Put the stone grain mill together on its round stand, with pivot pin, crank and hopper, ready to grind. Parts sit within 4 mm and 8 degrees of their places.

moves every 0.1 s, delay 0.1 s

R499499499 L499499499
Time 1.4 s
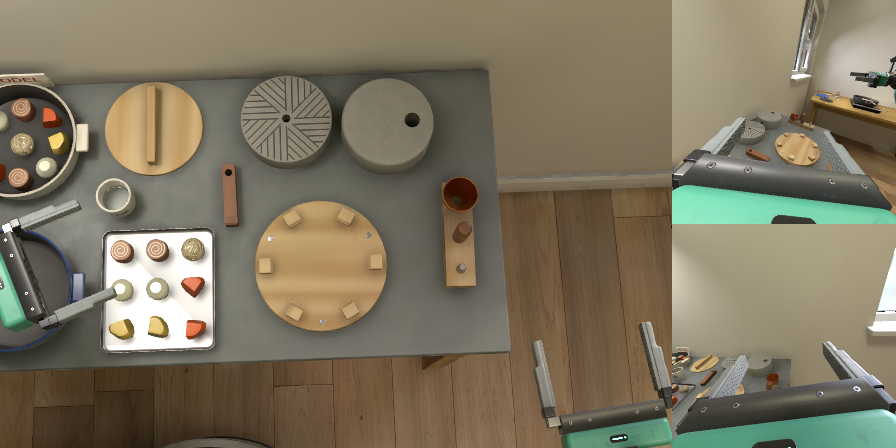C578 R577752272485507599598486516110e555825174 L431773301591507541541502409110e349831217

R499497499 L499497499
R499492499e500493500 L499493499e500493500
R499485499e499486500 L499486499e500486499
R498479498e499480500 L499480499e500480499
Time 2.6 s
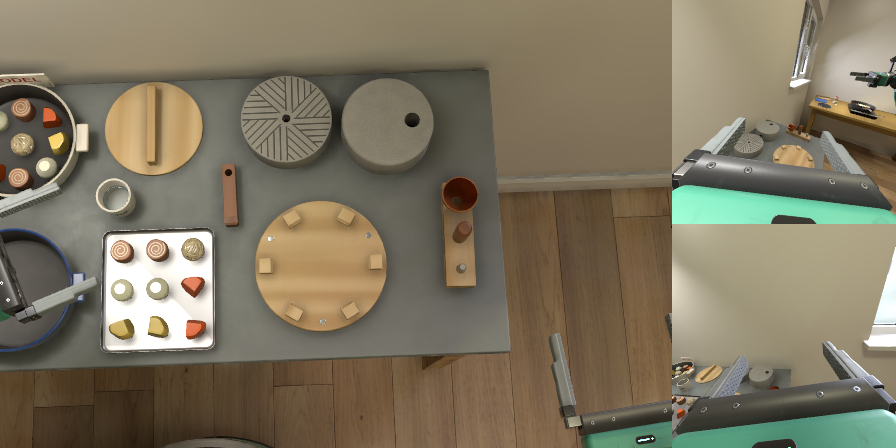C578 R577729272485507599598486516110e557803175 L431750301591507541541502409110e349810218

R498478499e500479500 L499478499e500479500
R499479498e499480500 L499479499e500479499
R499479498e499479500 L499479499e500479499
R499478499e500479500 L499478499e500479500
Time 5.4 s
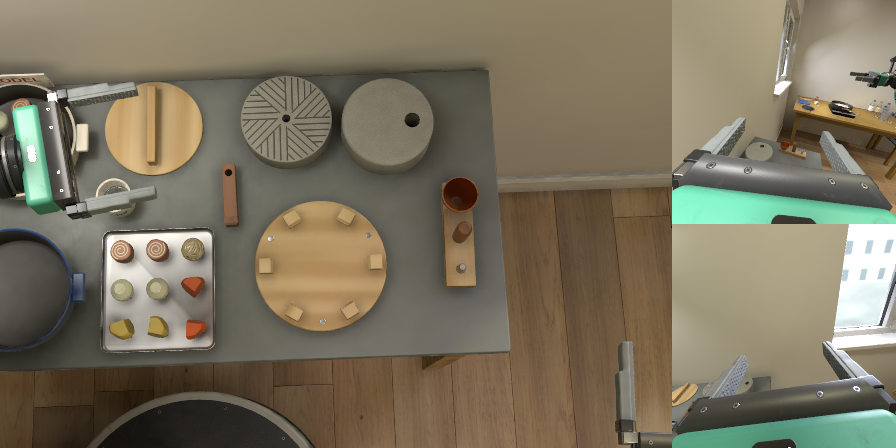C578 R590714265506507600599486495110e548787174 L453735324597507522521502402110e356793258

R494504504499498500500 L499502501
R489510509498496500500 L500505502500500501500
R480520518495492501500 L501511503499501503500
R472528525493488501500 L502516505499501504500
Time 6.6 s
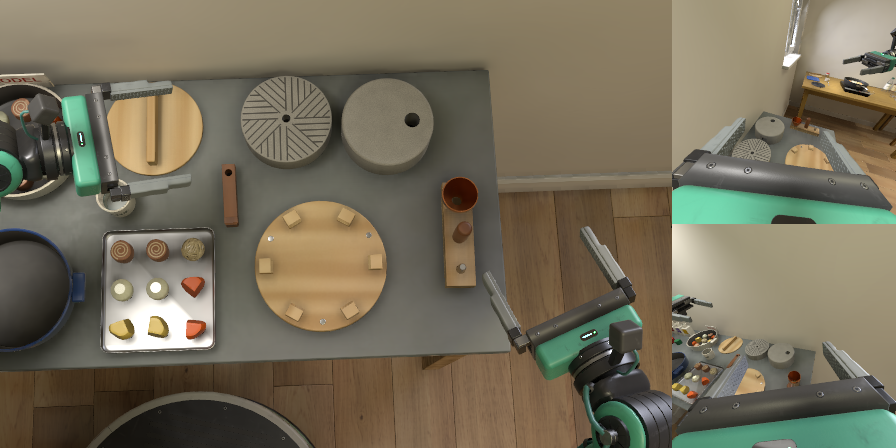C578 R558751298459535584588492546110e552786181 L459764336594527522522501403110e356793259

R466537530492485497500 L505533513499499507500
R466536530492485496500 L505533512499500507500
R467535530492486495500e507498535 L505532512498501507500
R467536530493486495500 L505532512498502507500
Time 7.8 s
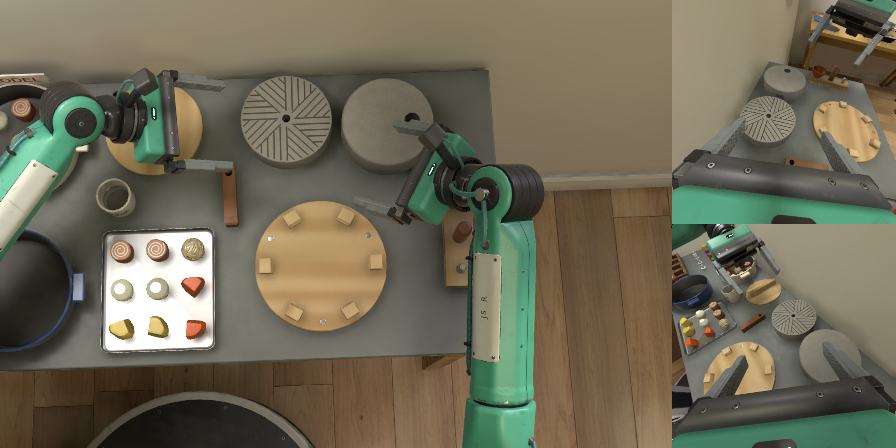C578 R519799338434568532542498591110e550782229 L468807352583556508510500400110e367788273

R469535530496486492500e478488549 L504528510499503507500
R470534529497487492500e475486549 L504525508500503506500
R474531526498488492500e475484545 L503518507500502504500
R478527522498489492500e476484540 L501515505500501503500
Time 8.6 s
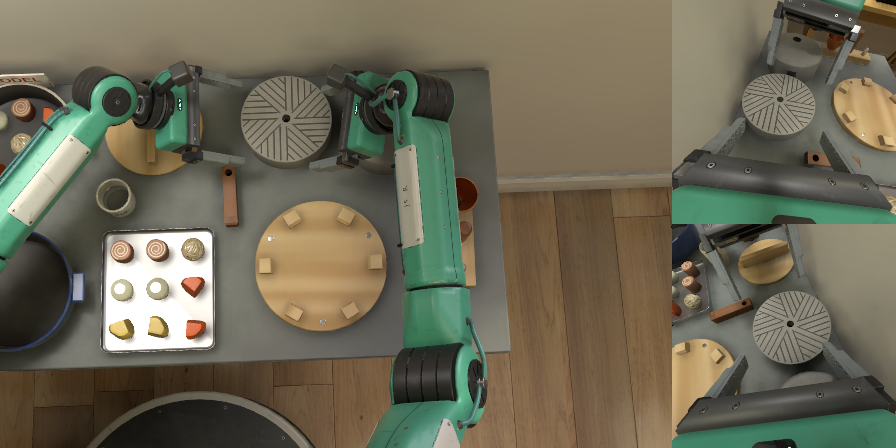C578 R502820356440580509515500599110e535773257 L470821358576564503505500400110e374784279

R500499499
L499499500
hold
hold
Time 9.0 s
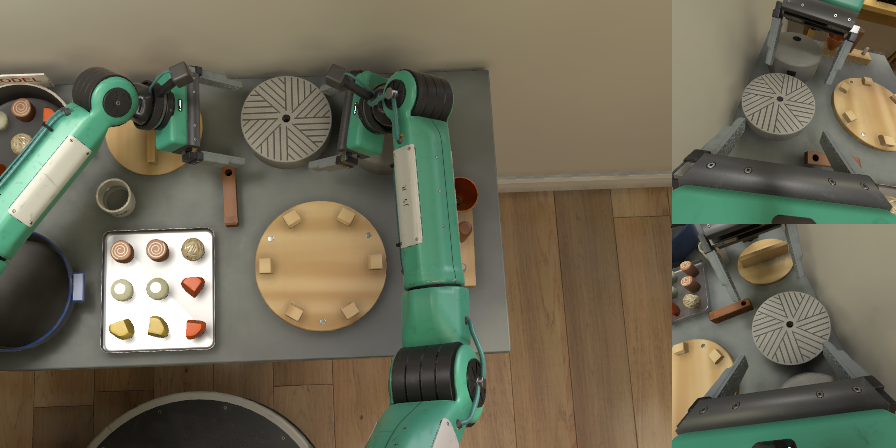C578 R502821356441580509515500599110e535773257 L470821358576564504505500400110e374784279

R499498499 L500498499
R499498498 L500497498
R499498498
L499499499
hold
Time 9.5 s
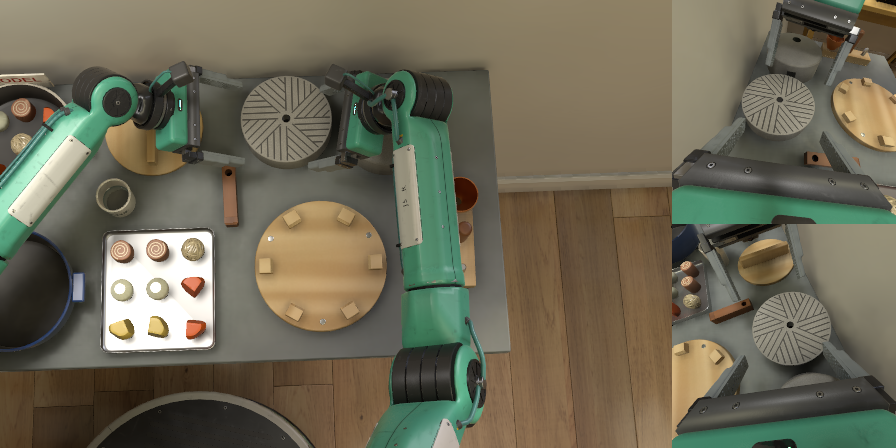C578 R502820356441580509515500599110e535773257 L470821358576564504505500400110e374784279

hold
R501503503 L502503502
R503508506500499499500 L505508505
R504516509 L507516508
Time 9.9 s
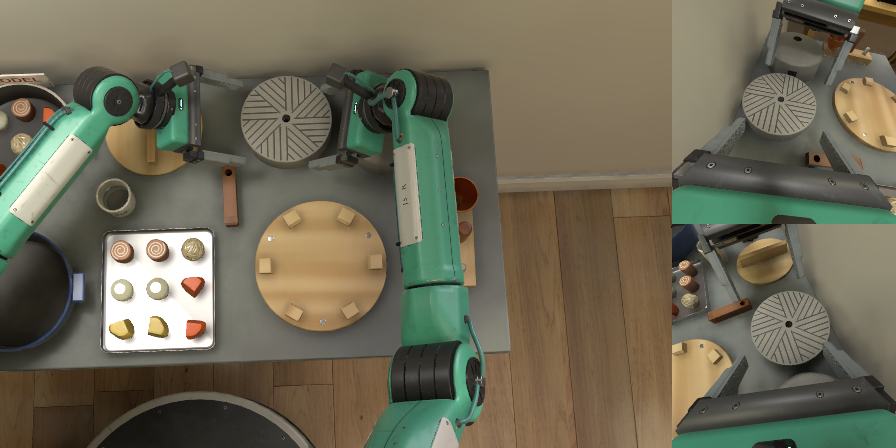C578 R502822357441580509515500599110e534772259 L471823359577564503505500400110e376784280

R505521509500500499500 L506522509
R502519505 L504520505
R500512500 L502512500500500500500
R495504499 L504505498
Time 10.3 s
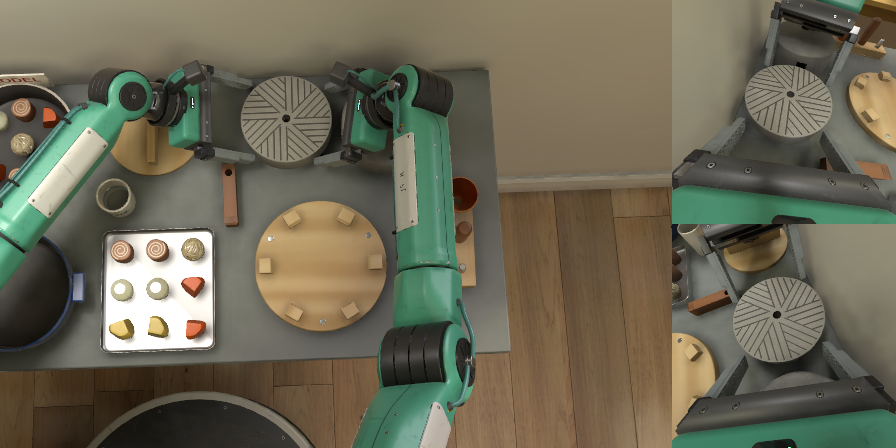C578 R504830360441580509515500599110e531770263 L473831362577564503504499400110e381783281

R491500499 L508500498
R490499499 L508499499
R492499499 L507498499
R492495499 L507495499500500499500
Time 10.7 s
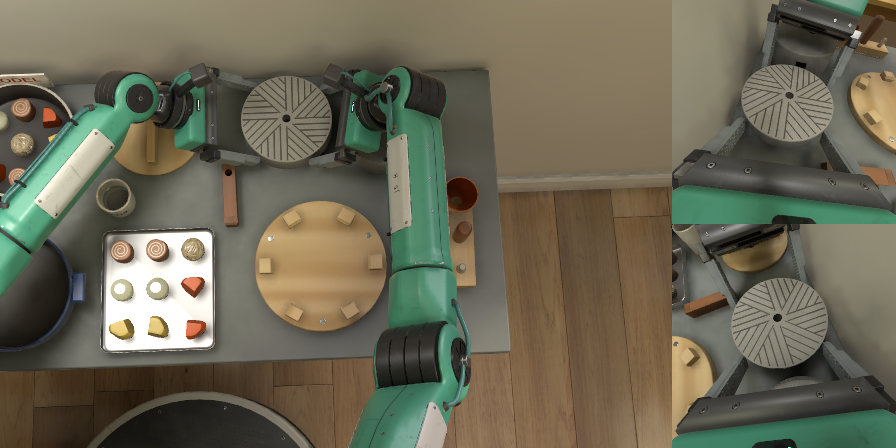C578 R502830360442581509515500599110e531770263 L475831361576565503504500400110e382782282

R492489499 L507489499
R493477497 L508477497
R494466493500500502500e506502494 L509465493501501498500
R495462481501502502500e512510483 L510460483501502498500
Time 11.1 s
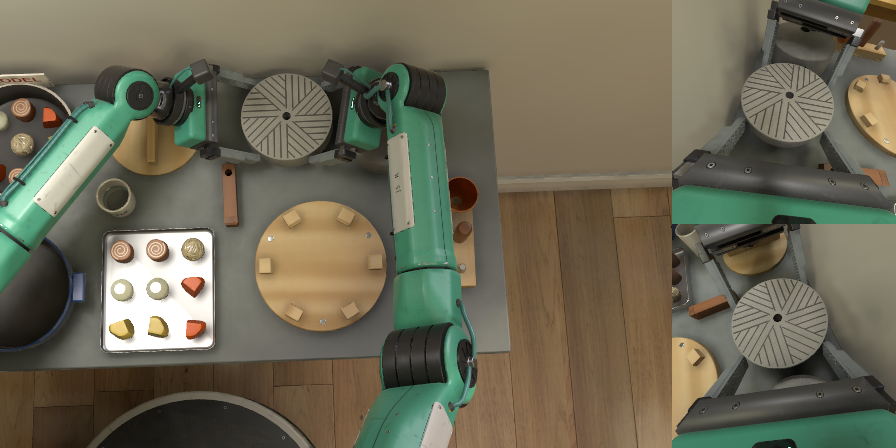C578 R502824360443582509516500599110e534771260 L475825361576565502504499400110e380783282

R497464471501502503500e516514474 L512462473500503498500
R501471461500502503500e519516466 L516469463500504497500
R503480455500502503500e519518461 L518478457500504497500
R503490451501502503500 L518487453500504497500
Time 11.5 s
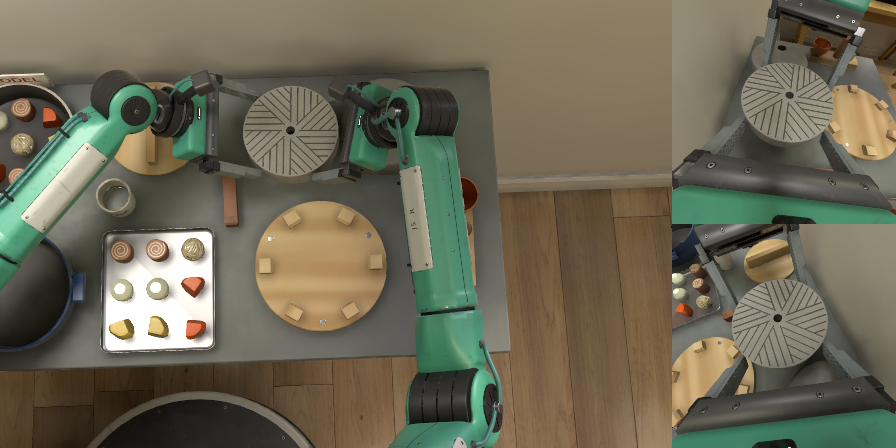C578 R505814345444582512521500598110e543778245 L478815347575566499499499400110e376786277

R503494450501502503500 L518492452500504497500e497511482
R503499450501502502500 L518497451500504497500e498510482
R503502451500502502500 L517499452500504497500
R502505451500502503500 L517502452500504497500
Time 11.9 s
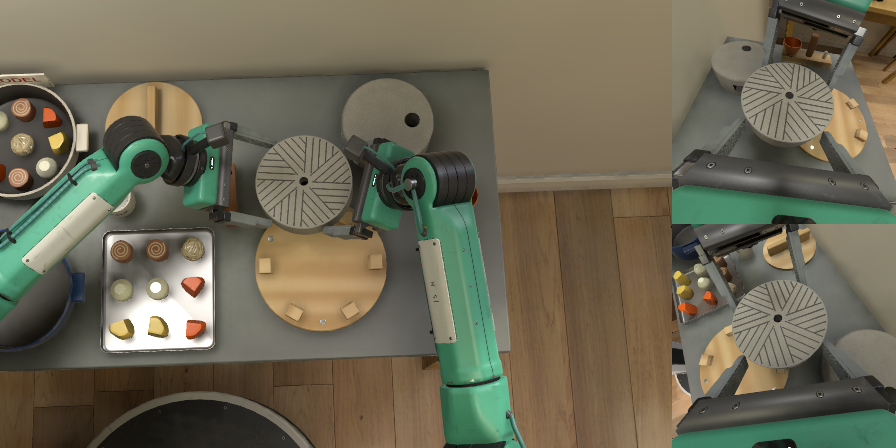C578 R510815325445582515526500596110e551784224 L483816328575566496495500400110e372791268

R502506452501502503500e509507453 L517504453500504497500
R502506457501501503500e506505458 L516504457500504497500
R500506464500501502500e505502465 L514504463
R498504475e503501477 L511502473499502497500
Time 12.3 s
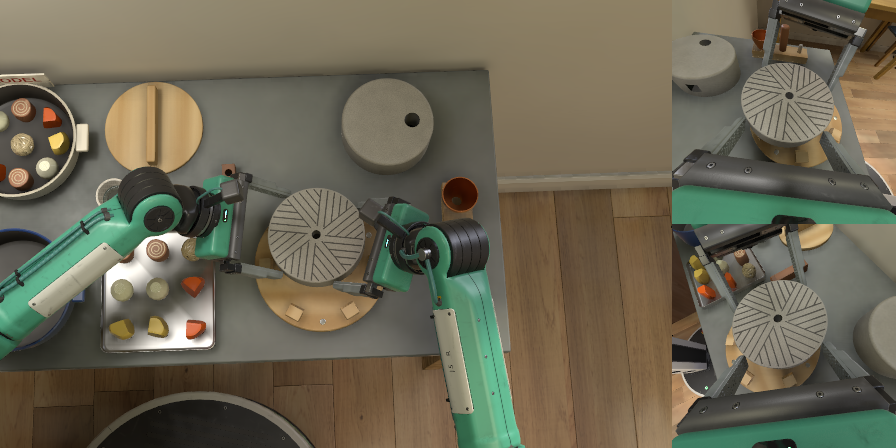C578 R514819307445582517530500595110e556785205 L487820312575566493491500400110e372795259

R495501485 L509499482
R494498493 L508496490500501497500
hold
hold
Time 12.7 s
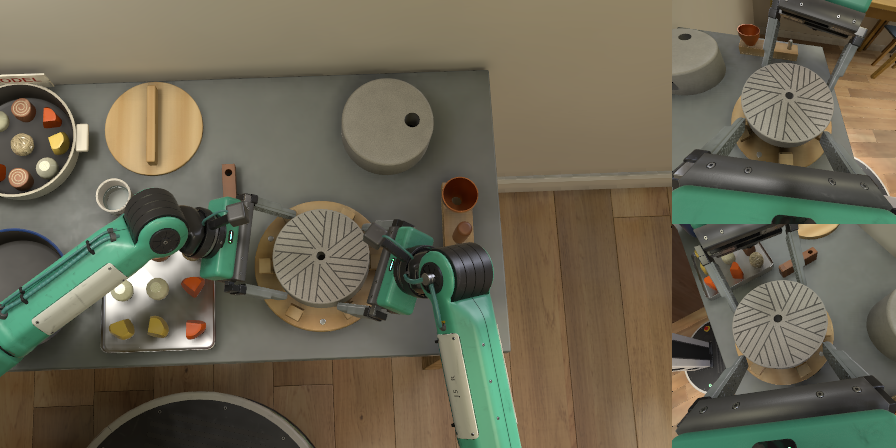C578 R514820303446582517531501595110e556785201 L488821308575566492490499400110e372796257

hold
R491500499503499504500 L504496496501501499500
R490505498504499506500 L503499496502501500500
R491508498 L504503496502501500500
R491508499 L505505496
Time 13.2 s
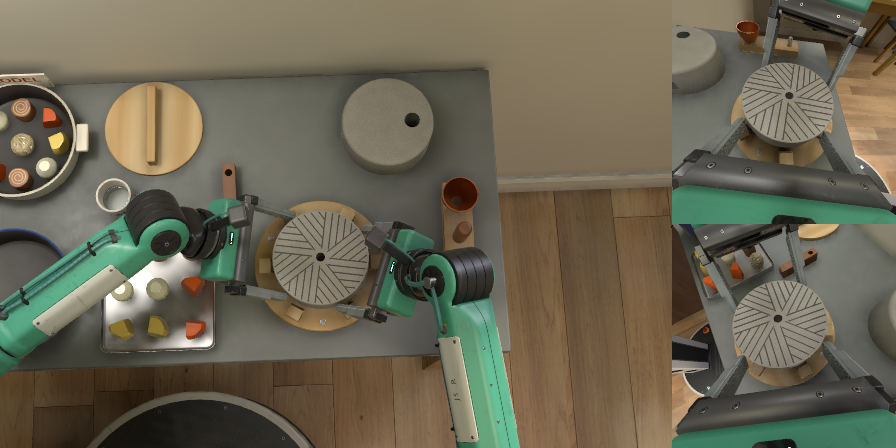C578 R514823303443580519531499595110e555786199 L488823308573568493490501401110e372796257

R492508500 L505506497500501497500
R492506500 L505504497
L506500496
hold
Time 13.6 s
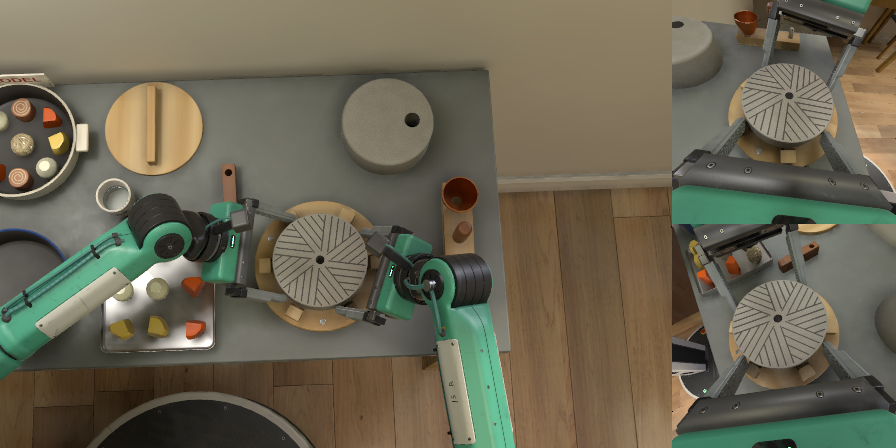C578 R514827303443580519531499595110e554786199 L487827308573568493490501401110e372796256

R492498499
hold
R493498499 L505497496
R496498499 L502496497
R501497499 L498496499
R506496498 L494495500
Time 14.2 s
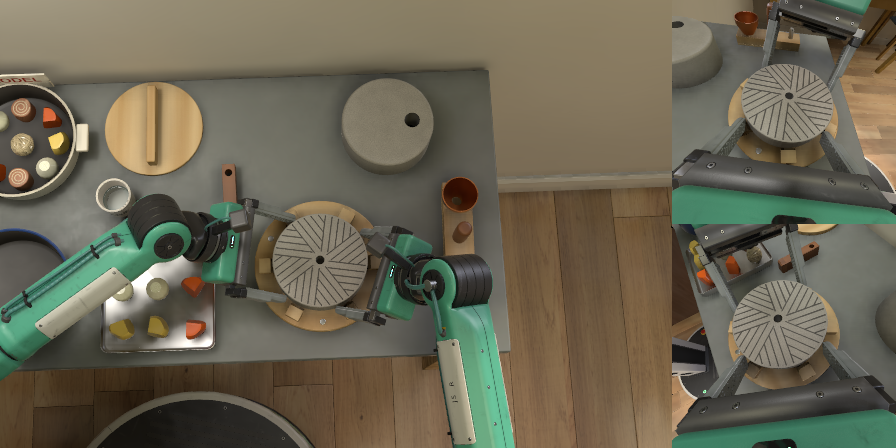C578 R514827303442579519531499595110e555786199 L487827308574567493490501401110e372796256

R510493497 L490493501
R510485498500500501500 L494486504
R511476500500502501460e506496499 L501479510500499500500
R522471501501506503460e508494494 L510475523500498500500
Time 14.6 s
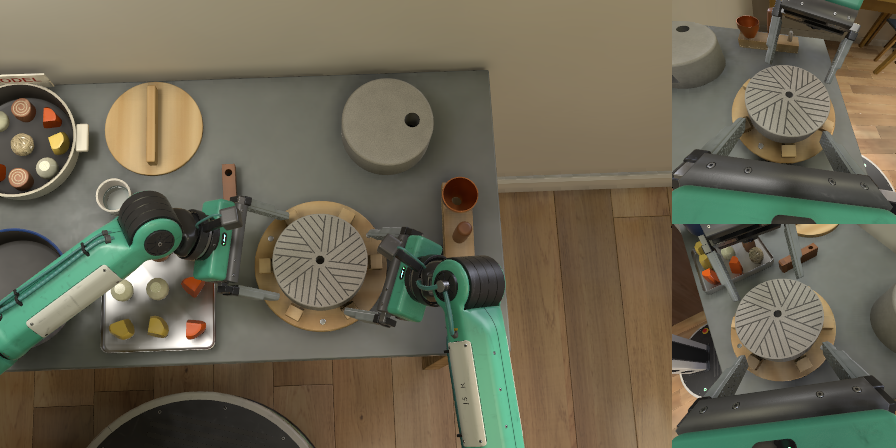C578 R518822302441578520530499595110e558784198 L485823309575566493489501401110e371796258

R536473500501509504460e512491489 L516475535500496500500
R546479500502510505460e514490488 L520479542499495500500
R550486501502510506470e512491489 L522485545499495500500
R551492501502511505500e509493490 L522489548500495500500
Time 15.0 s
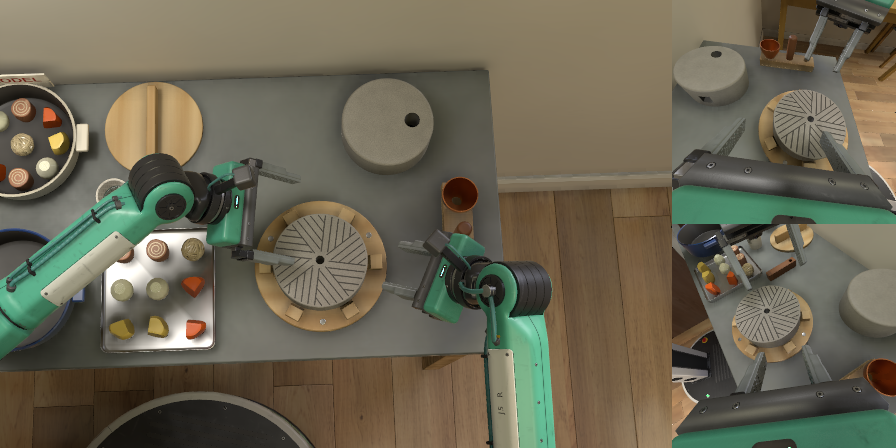C578 R534812302439574529542499591033e563780193 L493814324575566496495500400110e382790270

R549498501502511504500e505495492 L522493548500495500500
R540508500502509504500 L521498548500495500500
R530515500502507503500 L521501547500495500500
R516516499501504502500 L518504541501495500500
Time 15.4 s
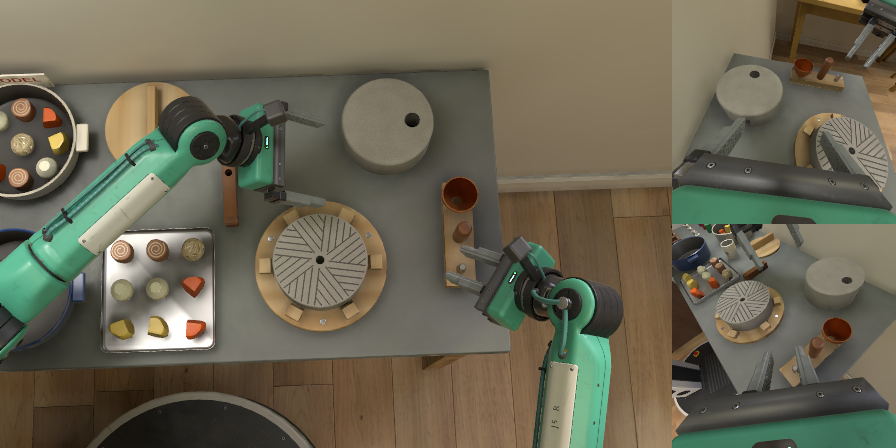C578 R553814303439568540555500584032e564779189 L503812345575566501501499400110e396781281

R506512500 L515506534501496500500
R499506499 L509506523
R498501499 L505503514
L501501505500499500500
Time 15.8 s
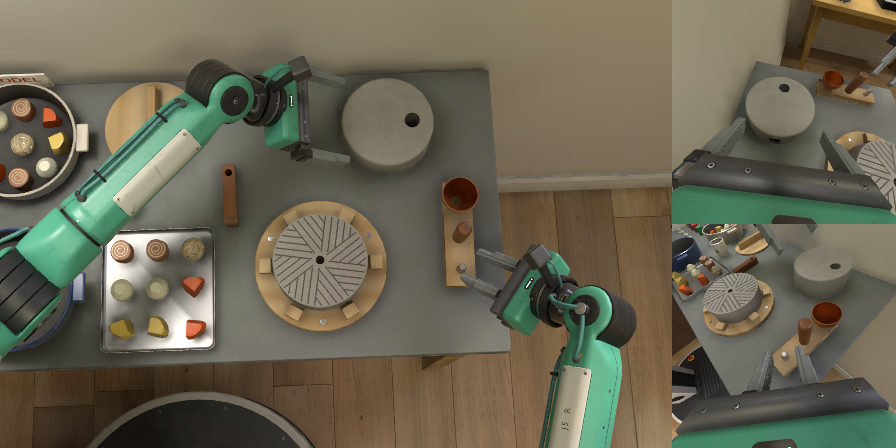C578 R556818303439567542557500582032e563780189 L509815358575566503505499400110e406773287

hold
L498499499
hold
hold
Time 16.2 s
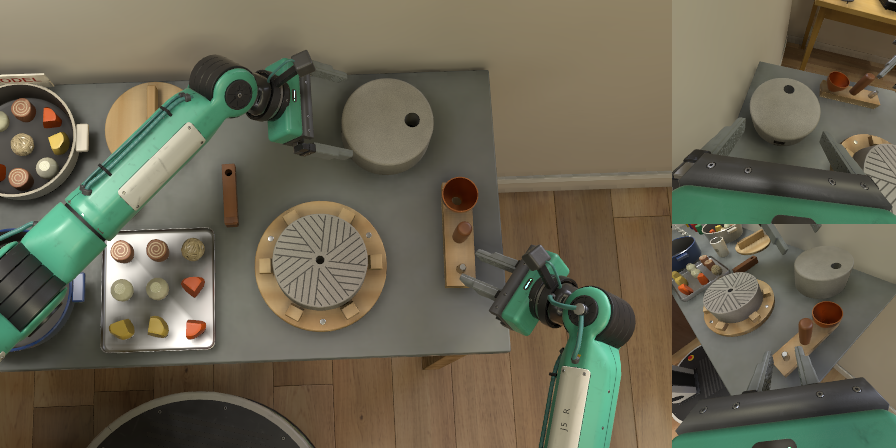C578 R556818303439567542557500582032e563780189 L510815359575566504506499400110e406773287

hold
R493503502
R488508505501501500500
R488515505
R492519503501501499500
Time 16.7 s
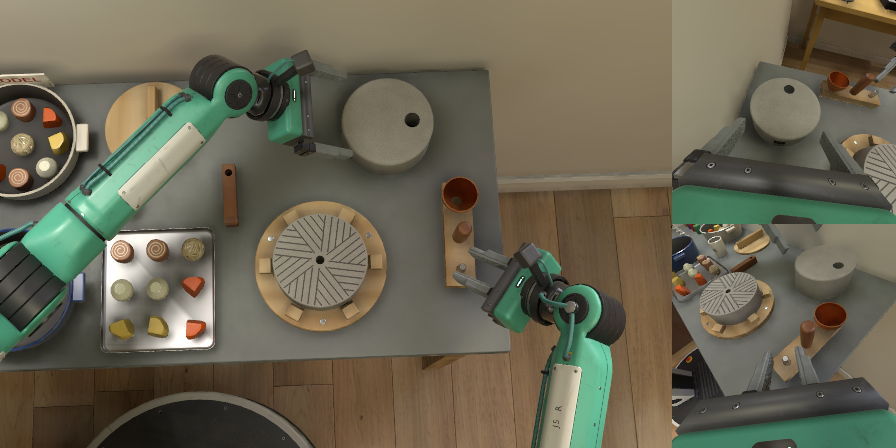C578 R553822305439567543557500582032e561782190 L510815359575566504506499400110e406773287

R496516501
R499510499
R499504499
hold
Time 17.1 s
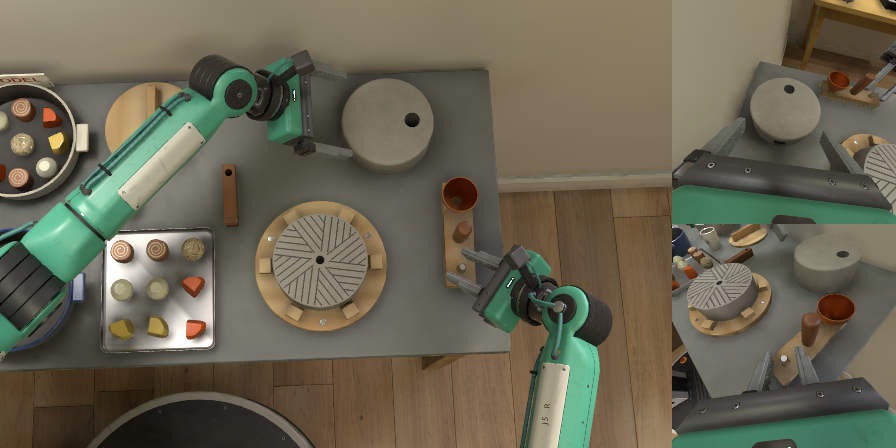C578 R552827305440567543558499582032e559783191 L510815359575567504506499400110e406773287

hold
R499499499500500500474
hold
hold
hold
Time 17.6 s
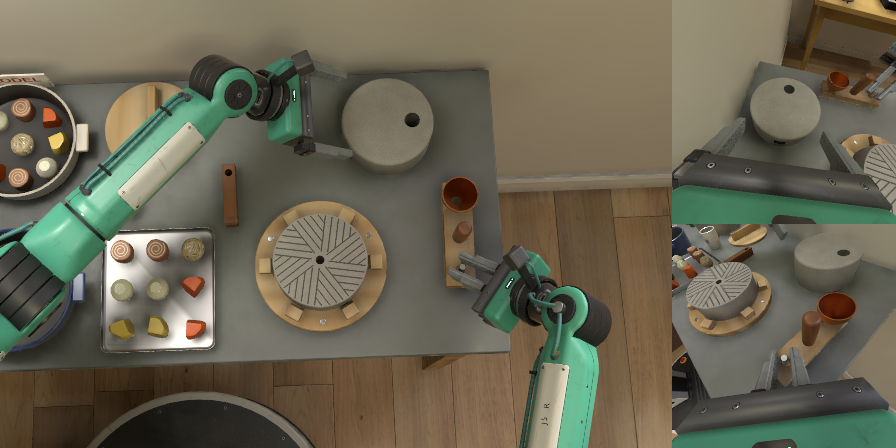C578 R552827305440567543558499582011e559783191 L510815359575566504506499400110e406773287

R499498499
R499493499e499501503
R499486499e501500502
R499480500
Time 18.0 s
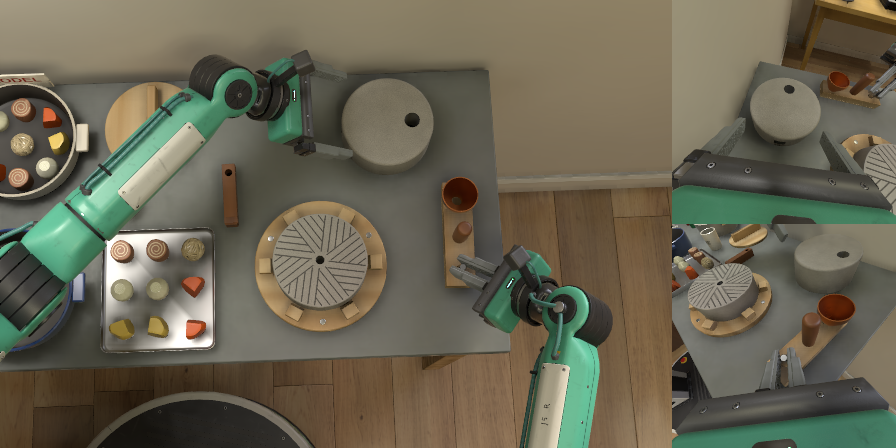C578 R552825305440567543558499582011e559783191 L510815359575566504506499400110e406773287

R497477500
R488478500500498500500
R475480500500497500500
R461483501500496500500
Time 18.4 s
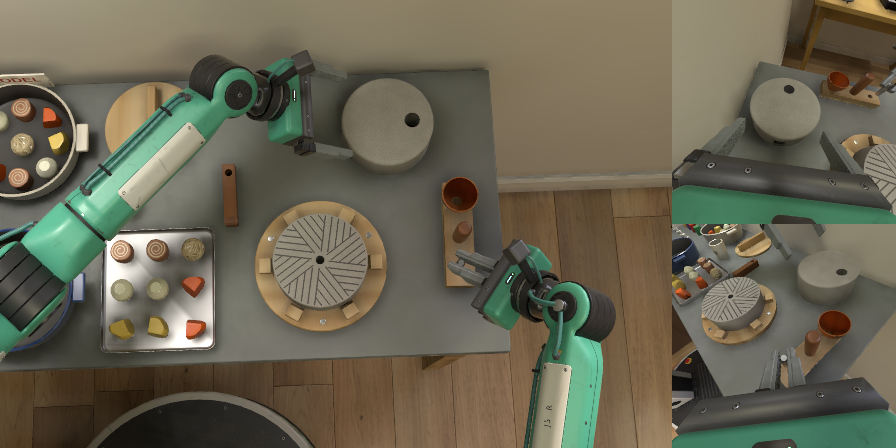C578 R547817305439567542556499583011e561782190 L510815359575566504506499400110e406773287

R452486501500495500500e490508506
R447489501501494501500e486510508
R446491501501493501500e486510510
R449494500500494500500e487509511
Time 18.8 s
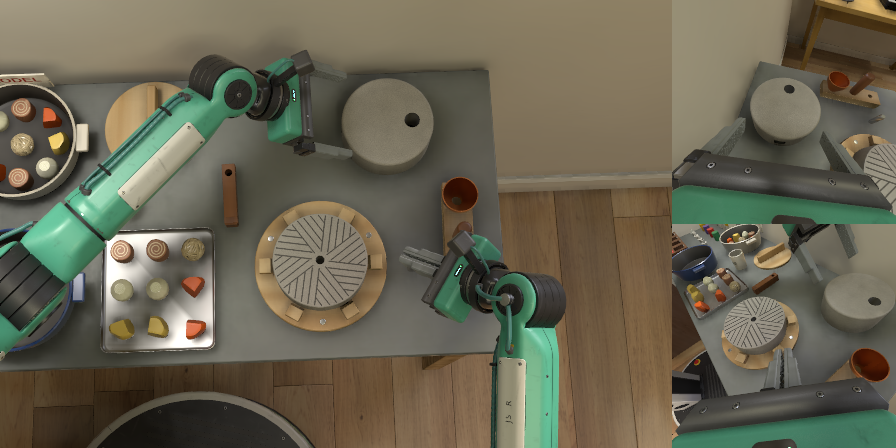C578 R526812306436567537549499587003e556785192 L510815359575566504506499400110e406773287

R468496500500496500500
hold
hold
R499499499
